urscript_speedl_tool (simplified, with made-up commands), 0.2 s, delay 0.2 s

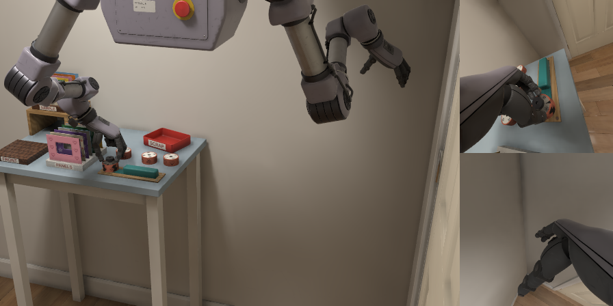R 463 475 1684, -1 88 48, 98 10 -17, 96, tips 15 -12 123, 26 105 124, 5 106 125, -16 106 122, -40 102 103. L -384 766 1705, -2 100 1, -99 -1 -11, 34, tips 14 -22 124, 23 -72 126, 5 -72 125, -11 -40 66, -27 -37 59. Base. Camera 816, 0 40 92, 100 -1 0

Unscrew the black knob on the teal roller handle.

right: speedl(in_tool([0.000, 0.000, 0.000, 0.00, 0.00, 0.00]), a=5)
right: rq_move(0)
right: set_thumb([0.000, 0.000, 0.000])
right: set_index([0.000, 0.000, 0.000])
right: set_middle([0.000, 0.000, 0.000])
right: set_ring([0.000, 0.000, 0.000])
right: set_little([0.000, 0.000, 0.000])
left: speedl(in_tool([-0.004, 0.004, 0.001, -0.02, 0.00, 2.15]), a=5)
left: rq_move(176)
left: set_thumb([-0.003, 0.005, 0.002])
left: set_index([0.000, 0.000, 0.000])
left: set_middle([0.000, 0.000, 0.000])
left: set_ring([0.000, 0.000, 0.000])
left: set_little([0.000, 0.000, 0.000])
set_base([0.000, 0.000, 0.00])
